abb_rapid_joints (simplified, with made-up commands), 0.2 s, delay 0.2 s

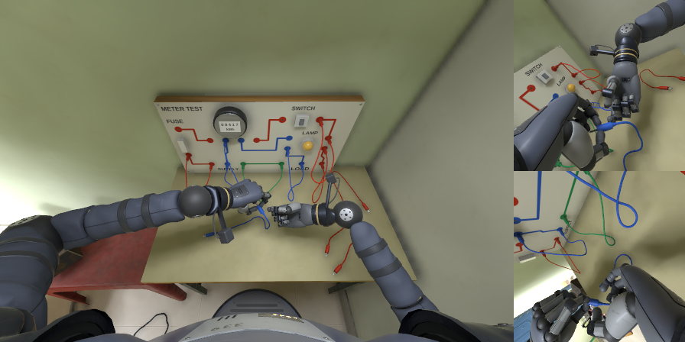R joints -4 26 -18 114 77 -61 91, 394 -32 165, -6 99 12, 43 14 -89, 17, tips 17 25 106, 17 69 108, 6 43 74, -10 40 66, -21 39 59. L joints 45 43 -77 125 31 -40 29, 405 -7 163, 14 -28 -95, -50 81 -31, 2, tips 17 -34 106, 19 -57 108, 7 -45 65, -10 -42 58, -22 -41 52. Torso joints 750. Base. Head 0 52. Camera 125 0 695, 62 0 -78, 0 -100 0
T_ROB_R: MoveAbsJ [-4.3,26.4,-17.6,114.1,76.6,-61.2,90.7], v10, fine, tool0;
T_ROB_R: g_MoveTo 16.7;
T_ROB_R: Set_thumb [16.7,24.7,106.4];
T_ROB_R: Set_index [16.9,69.4,108.2];
T_ROB_R: Set_middle [6.5,43.4,73.9];
T_ROB_R: Set_ring [-10.3,39.9,65.8];
T_ROB_R: Set_little [-21.4,39.5,59.0];
T_ROB_L: MoveAbsJ [45.2,43.5,-76.9,125.0,31.1,-40.4,29.2], v10, fine, tool0;
T_ROB_L: g_MoveTo 1.8;
T_ROB_L: Set_thumb [17.5,-33.7,106.4];
T_ROB_L: Set_index [18.9,-56.6,107.8];
T_ROB_L: Set_middle [6.6,-44.6,64.7];
T_ROB_L: Set_ring [-10.2,-41.9,57.8];
T_ROB_L: Set_little [-22.0,-41.0,52.4];
Set_torso [749.7];
Set_base [0.0,0.0,0.0];
Set_head [0.0,51.6];

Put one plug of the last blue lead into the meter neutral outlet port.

T_ROB_R: MoveAbsJ [-4.0,26.0,-18.1,113.9,76.2,-60.7,89.2], v20, fine, tool0;
T_ROB_R: g_MoveTo 14.9;
T_ROB_R: Set_thumb [16.7,26.7,106.4];
T_ROB_R: Set_index [16.9,67.4,107.2];
T_ROB_R: Set_middle [6.5,43.4,74.0];
T_ROB_R: Set_ring [-10.4,39.8,65.8];
T_ROB_R: Set_little [-21.0,39.5,59.1];
T_ROB_L: MoveAbsJ [45.1,43.5,-76.8,125.0,31.1,-40.4,29.2], v10, fine, tool0;
T_ROB_L: g_MoveTo 0.0;
T_ROB_L: Set_thumb [17.7,-35.7,105.5];
T_ROB_L: Set_index [19.5,-52.5,105.6];
T_ROB_L: Set_middle [6.6,-44.6,64.8];
T_ROB_L: Set_ring [-10.5,-42.4,57.4];
T_ROB_L: Set_little [-21.7,-41.1,52.5];
Set_base [0.1,0.0,0.0];
